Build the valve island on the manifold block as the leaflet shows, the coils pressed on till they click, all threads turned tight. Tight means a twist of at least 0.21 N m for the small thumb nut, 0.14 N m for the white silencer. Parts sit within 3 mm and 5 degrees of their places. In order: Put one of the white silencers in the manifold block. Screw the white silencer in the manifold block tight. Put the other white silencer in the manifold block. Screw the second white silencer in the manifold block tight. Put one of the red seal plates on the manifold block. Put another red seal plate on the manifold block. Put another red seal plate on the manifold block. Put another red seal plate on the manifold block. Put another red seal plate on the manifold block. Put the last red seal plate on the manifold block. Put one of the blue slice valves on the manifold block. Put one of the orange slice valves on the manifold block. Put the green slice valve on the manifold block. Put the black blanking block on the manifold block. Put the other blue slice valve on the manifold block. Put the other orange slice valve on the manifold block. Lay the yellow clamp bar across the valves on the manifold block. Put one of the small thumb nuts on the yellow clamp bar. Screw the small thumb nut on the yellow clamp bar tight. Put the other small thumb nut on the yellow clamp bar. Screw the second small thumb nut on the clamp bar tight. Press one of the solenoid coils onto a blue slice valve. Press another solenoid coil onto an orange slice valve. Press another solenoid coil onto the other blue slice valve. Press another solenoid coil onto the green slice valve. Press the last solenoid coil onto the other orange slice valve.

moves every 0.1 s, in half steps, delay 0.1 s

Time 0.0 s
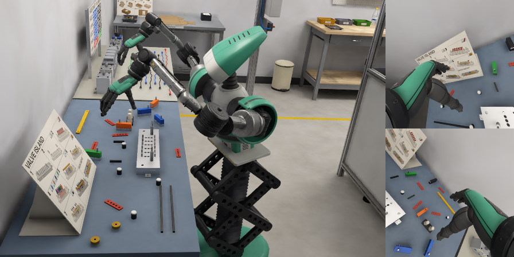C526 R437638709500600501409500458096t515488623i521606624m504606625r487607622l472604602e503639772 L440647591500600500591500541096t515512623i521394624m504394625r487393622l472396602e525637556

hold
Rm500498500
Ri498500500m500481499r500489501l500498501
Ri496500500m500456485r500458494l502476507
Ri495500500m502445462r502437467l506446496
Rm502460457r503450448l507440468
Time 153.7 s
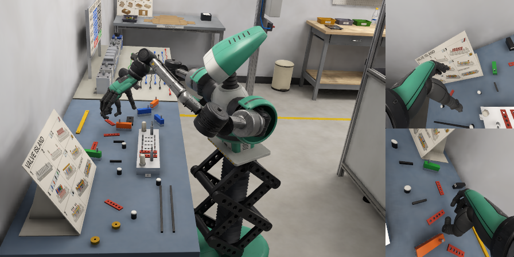C526 R416701681501600500429500429018t517524606i517571608m506543574r490540566l479539560e484660765 L440647591500600500591500541096t515512623i521394624m504394625r487393622l472396602e525637556

R500492500
R500486500
R500488500
R501494501
hold
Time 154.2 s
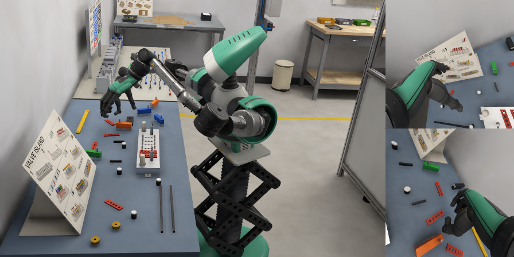C526 R416699681501600500429500429018t517524606i517571608m506543574r490540566l479539560e484660765 L440647591500600500591500541096t515512623i521394624m504394625r487393622l472396602e525637556

hold
hold
B500503497
B501513489
B504526477
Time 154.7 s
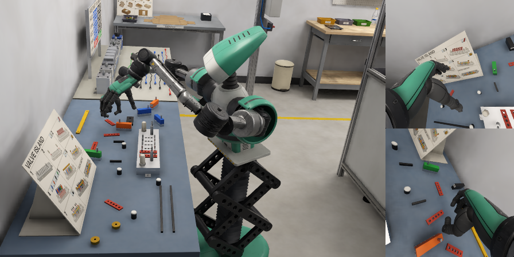C526 R416699681501600500429500429018t517524606i517571608m506543574r490540566l479539560e485660765 L440647591500600500591500541096t515512623i521394624m504394625r487393622l472396602e524637556

B506539466
R502496489 B507549457
B508557451
B510561446
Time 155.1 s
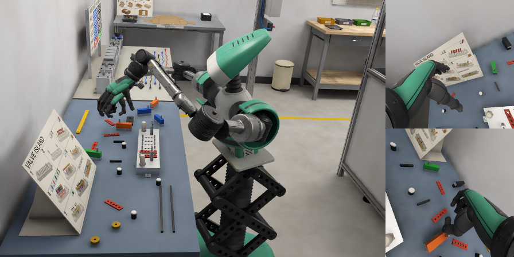C526 R422699680501600500423500436018t517524606i517571608m506543574r490540566l479539560e498660757 L438647589500600500595500532096t515512623i521394624m504394625r487393622l472396602e519637545

B510562445
B510560447
B509554453
B507545460
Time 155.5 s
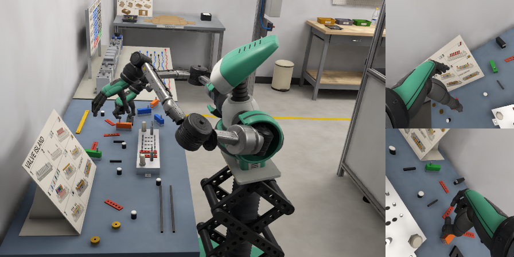C526 R433698676501600500414500449018t517524606i517571608m506543574r490540566l479539560e520660741 L435647583500600500599500517096t515512623i521394624m504394625r487393622l472396602e507637529

B504534470
R502502507499500501500 B502520482
hold
hold
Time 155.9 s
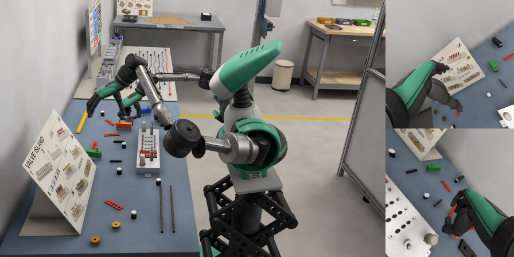C526 R439698673500600500410500457018t517524606i517571608m506543574r490540566l479539560e532660730 L432647580500600501600500508096t515512623i521394624m504394625r487393622l472396602e500637520

R499502507
hold
hold
hold
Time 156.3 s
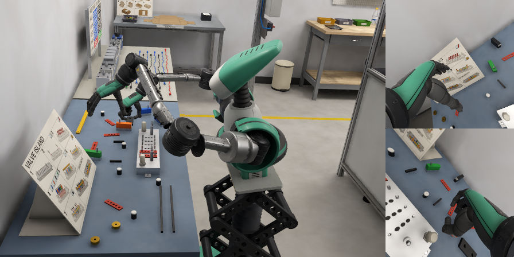C526 R439699674500600499410500457018t517524606i517571608m506543574r490540566l479539560e532660730 L432647582500600500600500508096t515512623i521394624m504394625r487393622l472396602e499637520

hold
hold
R494504503500512500500
R490508502500524500500
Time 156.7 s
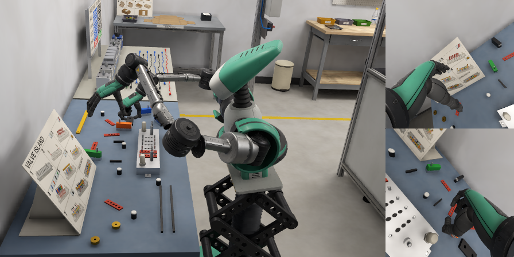C526 R439699674500600500410500457018t517524606i517571608m506543574r490540566l479539560e532660730 L432647581500600500600500508096t515512623i521394624m504394625r487393622l472396602e500637520

R485516502500540500500
R478520507500552500500
R473522508500560500500
R472524507501562499500
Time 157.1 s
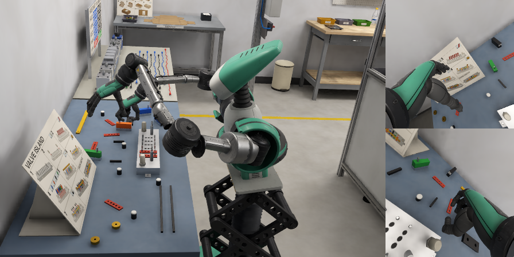C526 R436702675500600499401500483018t517524606i517571608m506543574r490540566l479539560e529660729 L432647581500600500600500508096t515512623i521394624m504394625r487393622l472396602e500637520

R472524507501564499500
R472524507500564500500
R471524508501564501500
R472524510503564500500e443510464
